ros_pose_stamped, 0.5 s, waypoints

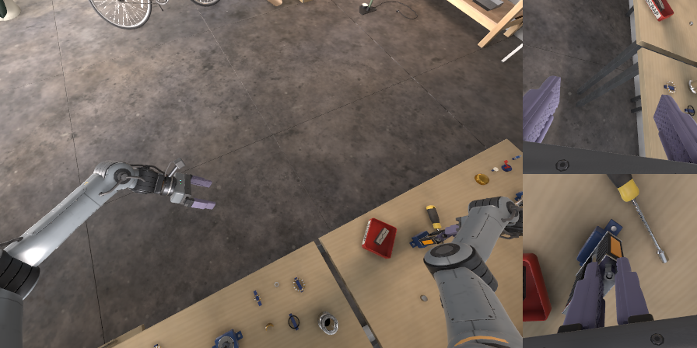R 312 -729 146, 0 0 -100, -35 -94 0, 16. L 462 171 261, -4 -80 -59, -89 -24 38, 94. Base. Camera 219 -2 972, 40 -2 -92, -4 -100 0
right_pose: {position: {x: 0.3115, y: -0.7293, z: 0.1459}, orientation: {x: -0.984, y: 0.179, z: 0.000, w: 0.002}}
right_gripper: {position: 0.0163}
left_pose: {position: {x: 0.4620, y: 0.1707, z: 0.2606}, orientation: {x: 0.755, y: -0.476, z: 0.223, w: 0.391}}
left_gripper: {position: 0.0940}
base: {forward: 0.0000, left: 0.0000, turn_left: 0.000}

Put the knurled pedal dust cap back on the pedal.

right_pose: {position: {x: 0.2820, y: -0.7181, z: 0.1609}, orientation: {x: -0.997, y: -0.080, z: -0.001, w: 0.001}}
right_gripper: {position: 0.0338}
left_pose: {position: {x: 0.4619, y: 0.1707, z: 0.2607}, orientation: {x: 0.755, y: -0.476, z: 0.223, w: 0.391}}
base: {forward: 0.0003, left: 0.0000, turn_left: 0.001}
